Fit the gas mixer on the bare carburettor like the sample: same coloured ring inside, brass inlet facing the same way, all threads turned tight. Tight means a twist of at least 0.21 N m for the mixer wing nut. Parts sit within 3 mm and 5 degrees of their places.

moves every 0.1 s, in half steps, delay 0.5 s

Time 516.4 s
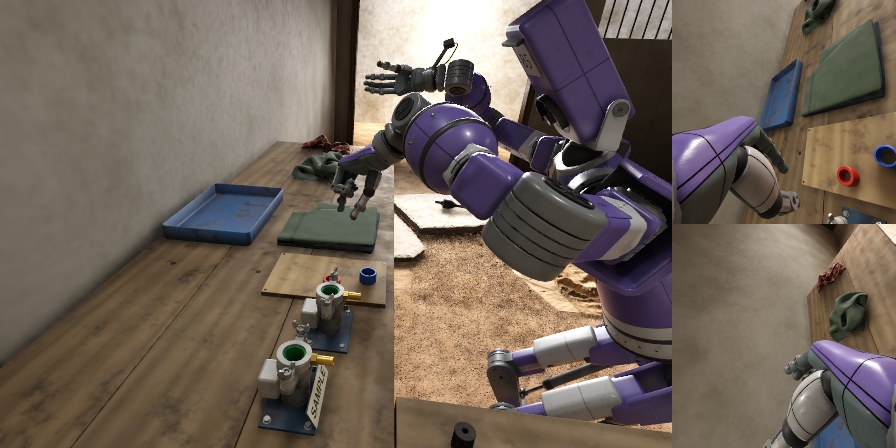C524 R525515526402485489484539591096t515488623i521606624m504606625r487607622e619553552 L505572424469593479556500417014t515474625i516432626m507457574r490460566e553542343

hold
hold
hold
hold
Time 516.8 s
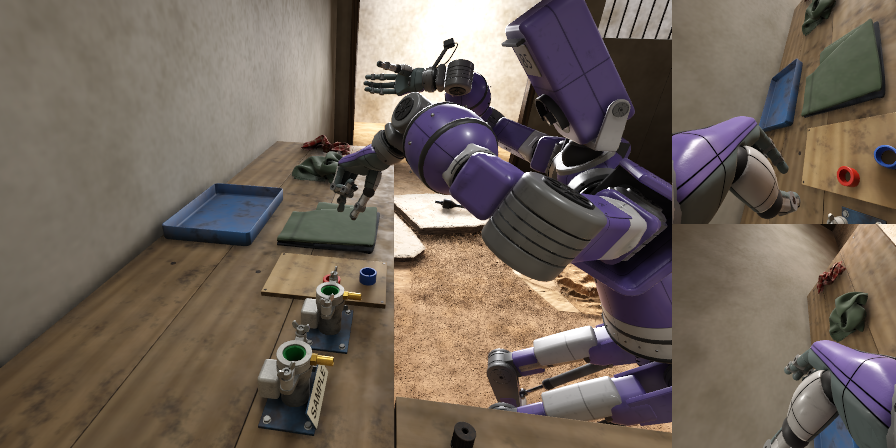C524 R525515526402485489484539591096t515488623i521606624m504606625r487607622e619553552 L505572424469593479556500417014t515474625i516432626m507457574r490460566e553542343

hold
hold
hold
hold
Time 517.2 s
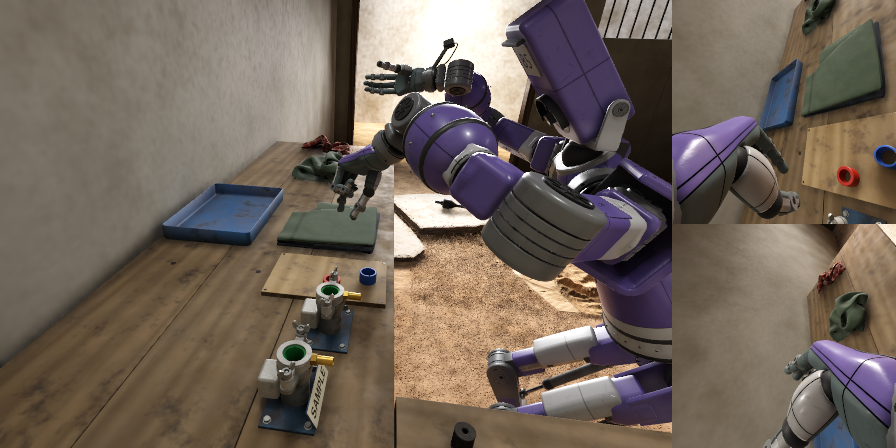C524 R525515526402485489484539591096t515488623i521606624m504606625r487607622e619553552 L505572424469593479556500417014t515474625i516432626m507457574r490460566e553542343

done
